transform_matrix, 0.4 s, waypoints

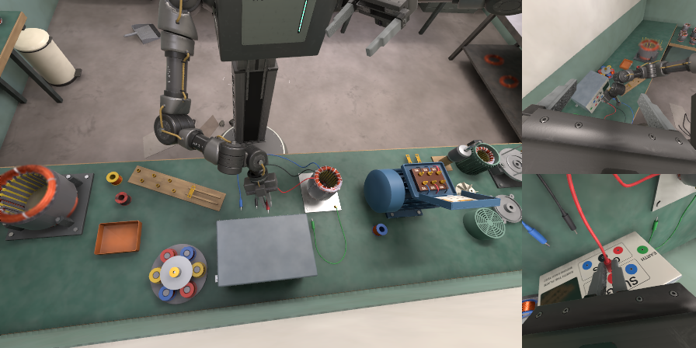R 579 -81 116, 52 21 -83, 9 95 30, 11. L 390 84 625, 43 -75 -50, -90 -33 -29, 110. Base. Camera 807 -224 946, -38 16 -91, 19 98 9
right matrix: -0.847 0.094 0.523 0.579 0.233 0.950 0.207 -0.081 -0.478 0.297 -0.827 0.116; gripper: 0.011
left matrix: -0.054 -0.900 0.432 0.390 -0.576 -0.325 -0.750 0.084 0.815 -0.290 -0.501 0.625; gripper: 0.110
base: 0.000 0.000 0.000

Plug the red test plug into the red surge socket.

right matrix: -0.845 0.090 0.527 0.590 0.238 0.947 0.218 -0.084 -0.479 0.310 -0.821 0.118; gripper: 0.000
left matrix: -0.054 -0.900 0.432 0.390 -0.576 -0.325 -0.750 0.085 0.815 -0.290 -0.501 0.625
